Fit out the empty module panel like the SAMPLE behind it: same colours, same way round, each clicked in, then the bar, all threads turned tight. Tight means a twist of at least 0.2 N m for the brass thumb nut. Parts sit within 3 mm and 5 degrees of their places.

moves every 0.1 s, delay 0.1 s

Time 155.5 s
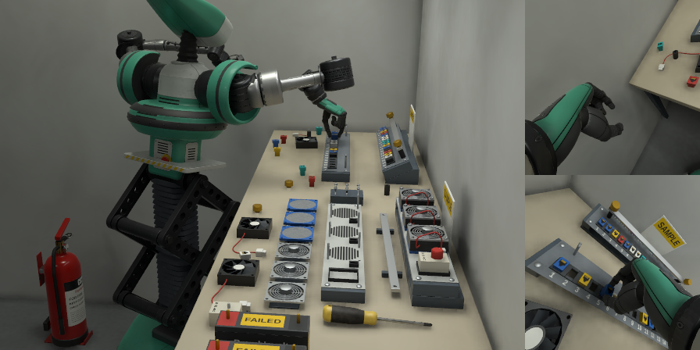C518 R564648816501600496599498490009t516529624i515561626m507545563r490543556l478542551e555581738 L476626872500600500439500421019t516477625i515429626m507457574r490460566l479461560e376573869

Rt501520493
R500502499
hold
R500501500
R500501500t501523491i504476490
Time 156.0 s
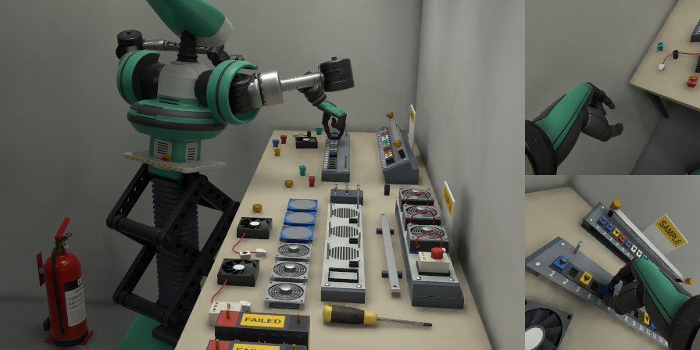C518 R564649816502600496599498489009t515529624i515561626m507545563r490543556l478542551e555582738 L476626871500600500439500421019t516477625i515429626m507457574r490460566l479461560e376573869

R499503500t503534485i507466483r500500501
R499506500t503535484i507465481
R499511500t504536484i507463481
R499514500r500500499
R499519500
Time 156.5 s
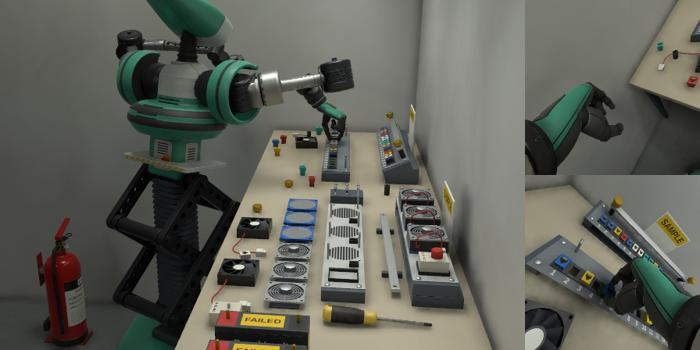C518 R564652816502600497599498489008t514530624i516561626m507545563r490543556l478542551e555583739 L476626871500600500439500421019t516477625i515429626m507457574r490460566l479461560e376573869

R500524500e501505503
R500522499t505535484i507463480e500503504
hold
hold
hold
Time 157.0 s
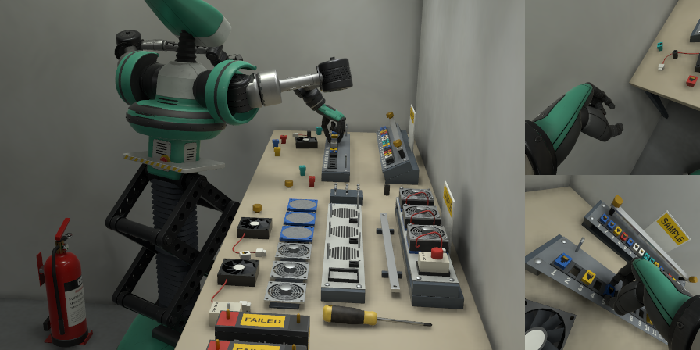C518 R564653816504600498599496489008t514530624i515561625m507545563r490543556l478542551e555582740 L475626871501600500439501421019t516477625i515429626m507457574r490460566l479461560e376574869

hold
R500511499t504528489i505471487 L500500508
R500501499t501510498i502490497 L496500514
R500495500t500499500i499500500 L491500520
R499489500500498501500t499499500i499501500 L487500521e484503495
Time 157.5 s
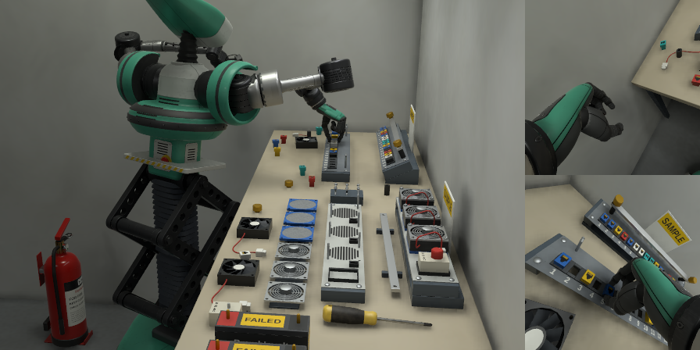C518 R564652816502600496599498489010t514528624i516562626m507545563r490543556l478542551e555582739 L474626876500600500439500421019t516477625i515429626m507457574r490460566l479461560e372576868

R496483501501494500500t499499499i499502499 L486499518e487502495
R493480503501488500500t500499499i500502499 L489498513
R489486506500479500500t500495500i500506500m500500502r500499502l500499501 L494500508
R486491510500471500500t501495501i500508501m500497504r500497503l501497503
R482496511500464500500i500506500m500500505r500498506l500498505e501501480
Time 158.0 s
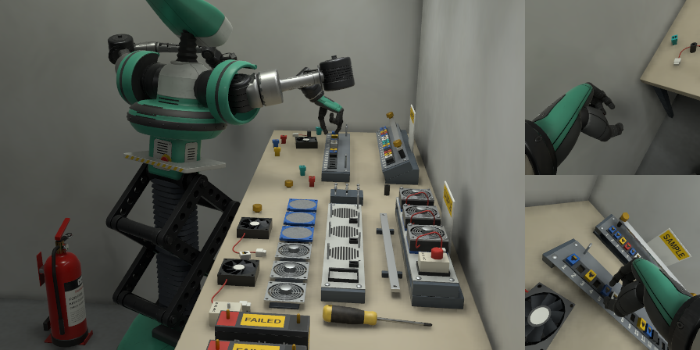C518 R560645819502600497598498518017t514524624i515568625m507544565r490541557l478540552e555580733 L469626882500600500439500421019t516477625i515429626m507457574r490460566l479461560e368577867

R480498512501459500500m500500506r500499504e501503478
R478499513501458501500m500500506l500500502e501505478
R478500513500458501500m499500506r500500502l500501503e500506481
R479500513501457500500e500505484
R479500513501457501500r500500502e500504488
